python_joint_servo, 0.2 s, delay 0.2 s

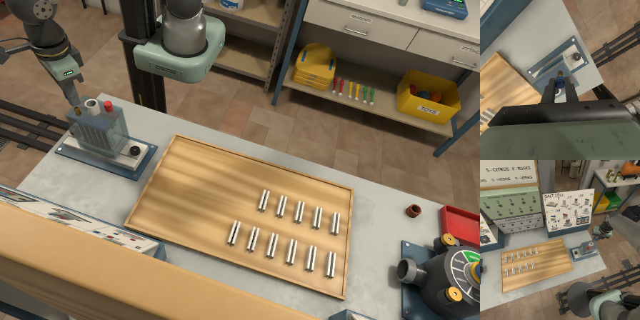R joints 67 23 -41 103 17 60 7, -38 -480 215, 0 0 -100, -86 51 0, 18. Torso joints 576. Base. Camera 421 -898 757, -6 59 -81, 95 28 13
arm.servo_j([1.170, 0.406, -0.709, 1.791, 0.301, 1.054, 0.122])
arm.gripper.move(0.018)
torso.move(0.576)
base.move(0.000, 0.000, 0.000)

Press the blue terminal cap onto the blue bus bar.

arm.servo_j([1.171, 0.409, -0.708, 1.796, 0.303, 1.044, 0.119])
arm.gripper.move(0.000)
